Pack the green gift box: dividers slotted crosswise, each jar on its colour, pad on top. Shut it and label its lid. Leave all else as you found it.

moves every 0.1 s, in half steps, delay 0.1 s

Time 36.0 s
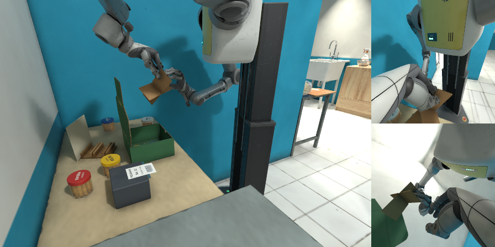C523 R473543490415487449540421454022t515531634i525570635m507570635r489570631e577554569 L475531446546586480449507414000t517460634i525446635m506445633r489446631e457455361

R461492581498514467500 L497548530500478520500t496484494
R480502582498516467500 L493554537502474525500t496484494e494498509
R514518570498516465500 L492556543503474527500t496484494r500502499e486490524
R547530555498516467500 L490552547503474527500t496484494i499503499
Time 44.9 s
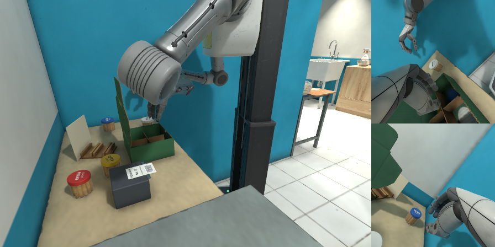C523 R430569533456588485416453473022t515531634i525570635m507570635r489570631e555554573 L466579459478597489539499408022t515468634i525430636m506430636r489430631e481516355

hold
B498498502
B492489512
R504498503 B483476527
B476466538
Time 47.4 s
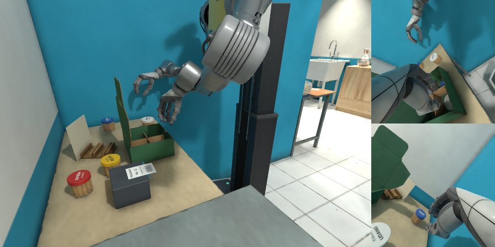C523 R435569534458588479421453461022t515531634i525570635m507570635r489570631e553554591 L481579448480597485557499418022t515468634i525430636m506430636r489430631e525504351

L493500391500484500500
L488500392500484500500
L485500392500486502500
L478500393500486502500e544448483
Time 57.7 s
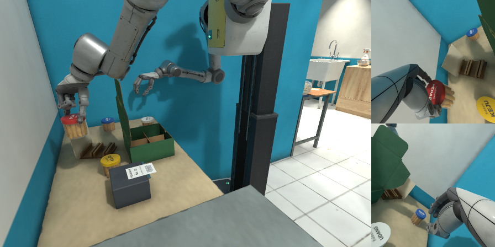C523 R435569534458588479421453461022t515531634i525570635m507570635r489570631e553555591 L408556402487597482586501449037t514478634i517399637m507452568r489454560e499460356

L505408562500496498500t501486497i500513501e484436520
L511414565500496500500t501486497e484442524
L512414569500496500500t501486498
L516418572t500487498
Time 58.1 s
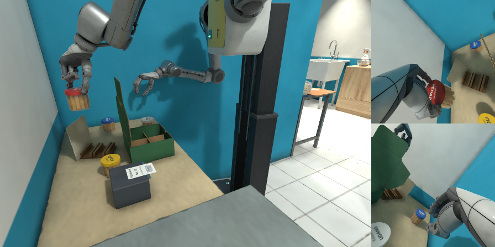C523 R435569534458588479421453461022t515531634i525570635m507570635r489570631e553554591 L409534417488597481588502452037t514478633i516399637m507452568r489454560e497447359

L519424574500496500500t500487498
L523430579500496500500t501486497
L528434584500496498500t501486497e474452542
L531440587500496498500t501486497e472454546
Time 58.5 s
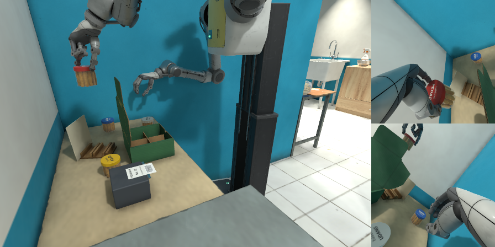C523 R435569534458588479421453461022t515531634i525570635m507570635r489570631e553554591 L413517433489598481589502454037t514479634i516399637m507452568r489454560e493436365

L535448589500496500500t501486497e471458548
L541458590500496500500t501486497
L547470592500496500500t500486497
L553482591500496500500t500487498
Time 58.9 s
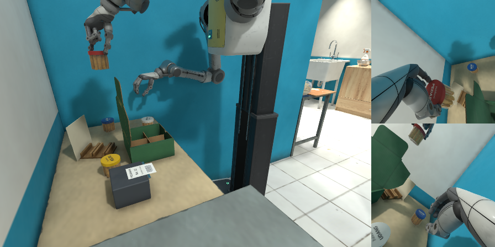C523 R435569534458588479421453461022t515531634i525570635m507570635r489570631e553554591 L421506452490598481590501457037t514478633i516399637m507452568r489454560e487427375

L560502586500496500500t500487498
L562526572500496500500t500487497e457508557
L561554545500496500500t501486497e460530542
L556576514500496500500t500486497e466556518
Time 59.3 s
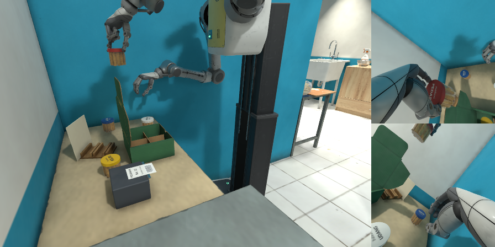C523 R435569534458588479421453461022t515531634i525570635m507570635r489570631e553554591 L433507471490598480592501460037t514478634i516399637m507452568r489454560e478426388

L547590486t500486497e476574496
L536594466500496498500t500486498e487580481
L528592454t500486498e497582469
L523590449500496500500t500486497e505580458
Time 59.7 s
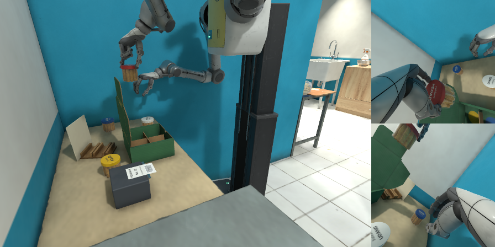C523 R435569534458588479421453461022t515531634i525570635m507570635r489570631e553554591 L443526470491597480593501463037t514478633i516399637m507452568r489454560e472440389

L522590447502496500500t500486497e514578456
L518590442500496500500t500486497e522580455
L515586440500496502500t500486497e528574456
Re496504501 L513586439500496502500t500486497e530566459
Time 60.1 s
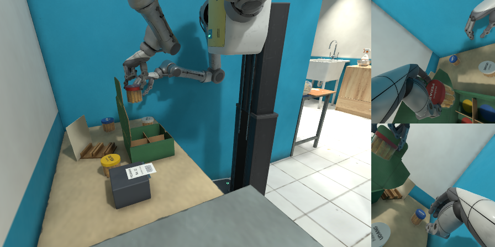C523 R435569534458588479421453461022t515531634i525570635m507570635r489570631e553554591 L446544460492598480594501466037t514478634i516399637m507452568r489454560e475458379

L513584439500496500500t500486497i501514501e534558459
L512578443500496500500t500487497e532554467
L508568453500496500500t500487497e529548473
L506558465t500487498e521540483
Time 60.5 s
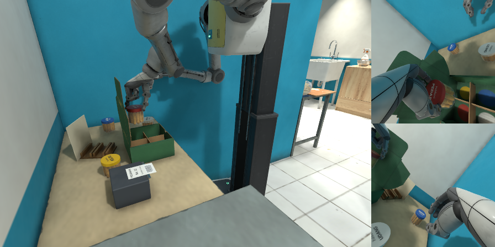C523 R435569534458588479421453461022t515531634i525570635m507570635r489570631e553554592 L449565445492597479595501469037t514478633i517399636m507452568r489454560e482471371

L504546478t500486498e514532492
L502532486t500486498e509522495
L503514494500498500500t501486497i500514501
L502502498t501486497
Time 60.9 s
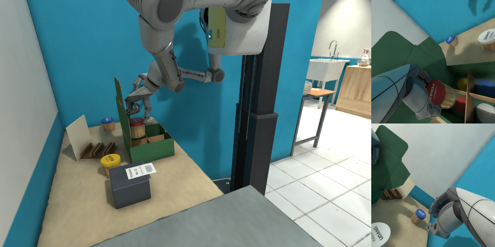C523 R435569534458588479421453461022t515531634i525570635m507570635r489570631e553554592 L450576439492597479595501470037t514478634i517399636m507452568r489454560e486479368

Lt501486497
Lt500486497
L504500499t500486497
L513508496500500502500t500486497
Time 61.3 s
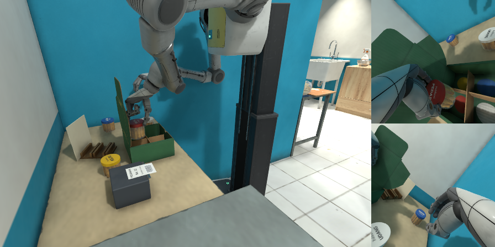C523 R435569534458588479421453461022t515531634i525570635m507570635r489570631e553554592 L450577439493598479596501471037t514478634i517399636m507452568r489454560e486479368

L517520493t500486497
L513534494t500486497
L507546497t501486497e501532508
L502552500t501486497e498534512
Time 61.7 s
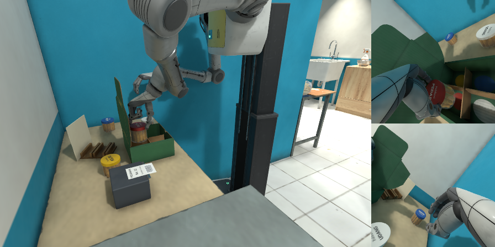C523 R435569534458588479421453461022t515531634i525570635m507570635r489570631e553554592 L452581438492597479596502471037t514478633i517399636m507452568r489454560e488484367

L500552502t501486497e502538511
L502546502t501486497e504538511
L504540501t501486498e503530509
L502530498t501486498e503522507
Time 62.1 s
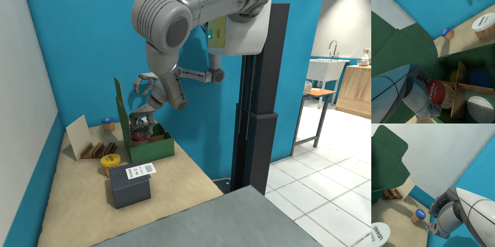C523 R435569534458588479421453461022t515531634i525570635m507570635r489570631e553554592 L452593438492597479596501471037t514478633i517399636m507452568r489454560e488492370

L502524500t501486497e503518505
L502520500t501486497e501516508
L502516500t501486497
L502506500t501486497
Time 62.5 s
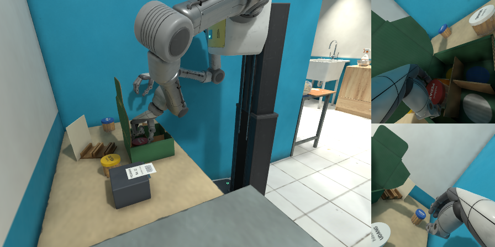C523 R435569534458588479421453461022t515531634i525570635m507570635r489570631e553554592 L452599438492597479596502471037t514478634i517399636m507452568r489454560e488496372

L502500500t501486497
Lt501486497
Lt501486497
R505502495501500496500 Lt500492499i500509501
R509512481500502488500 L500498500t500499500i500501500
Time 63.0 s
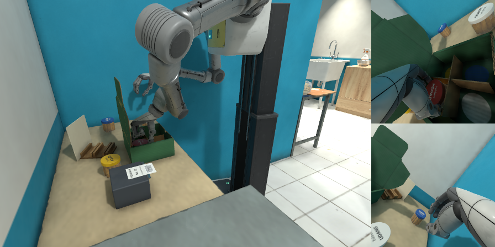C523 R435569534458589479421453461022t515531634i525570635m507570635r489570631e553554592 L452600438492597479596502471037t514478633i517399636m507452568r489454560e488497372

R514520466501502480500 L498498502t500501500i500499500
R516526454503502472500 L498498502
R520530447504504468500 L498498502
R522528443504504466500 L496498501t500499500
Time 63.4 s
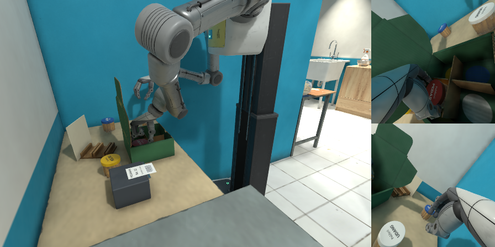C523 R438573528471594481414466462022t515531634i525570635m507570635r489570631e549557587 L451600438492597479596502471040t514480634i517397636m507452568r489454560e488497372

R522524443502502466500 L496498501i500501500
R520522445502502466500 L495498503
R518530454503502470500 L495498503t500498500
R510542475502502476500 L497498504i500501501
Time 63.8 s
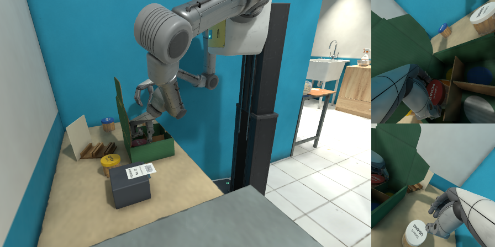C523 R443580515495598483407489464022t515531634i525570635m507570635r489570631e540561576 L450600438492597479596502471040t514480634i517397636m507452568r489454560e488497373

R503548492500502486500 L500490502i500502501
R502544498 L502468502
R502532500 L506444499t499501500i499500500m500501512r500503511e497460485
R502514502500500500500 L514422492502504500500t497515500i499499499m500501509r500502508e503438470
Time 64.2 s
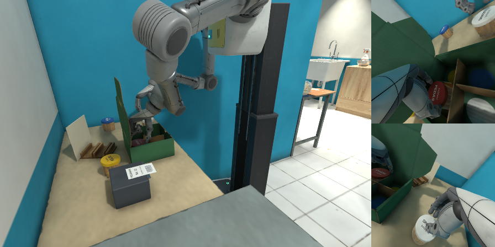C523 R445591512507598484406501465022t515531634i525570635m507570635r489570631e537562572 L450596439492597479596502470037t514479634i517399637m507452568r489454561e487495372

L528418479506512501500i499503499m500499508r500500507e524432454
R502498500 L554430461508518503500i500504499m500500504r500500503
L573442444510522504500i500505499e603458409
L579450431511524504500e630458405
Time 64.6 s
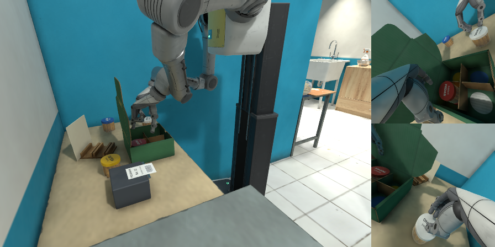C523 R445592512507598484406501465022t515531634i525570635m507570635r489570631e538562573 L458580433488598484592505461050t511493634i516402636m507453580r489456570e494482362

L572448425510526504500
L556438427508524503500
L535428429508524503500
L510420431506522503500
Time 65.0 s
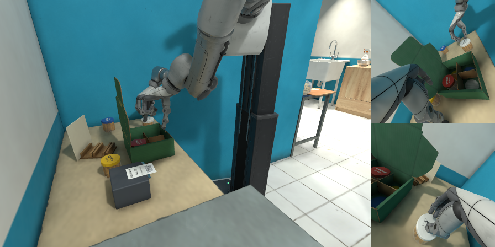C523 R445592511507599484406501465022t515531634i525570635m507570635r489570631e538562573 L471567417482598494583511446049t511494634i516404635m507453581r489456571e522469344

L487416435504522501500
L466416441504522501500
L446426450502520500500
L423446462500518498500
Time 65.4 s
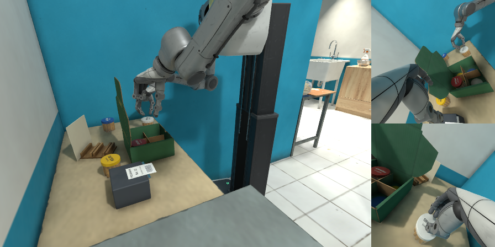C523 R445592512507599484406501465022t515531634i525570635m507570635r489570631e538562573 L466549404480598500573515433049t511494634i516404635m507453581r489456571e543453339

L408476478498518498500
L407518498496518499500e421538508
L416554514496516499500
L431576522494514497500
